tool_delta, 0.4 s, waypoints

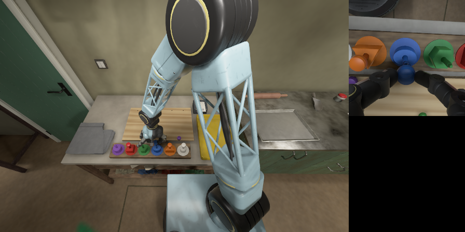R -124 759 396, -3 100 0, -100 -3 1, 23, tips 0 -25 175, 30 102 174, 0 21 177, -30 94 176. Base. Camera 924, 0 78 62, 100 0 0

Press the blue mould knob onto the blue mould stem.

R501499530500500500485t500520492i500506496m500471487r500500500 B500500500
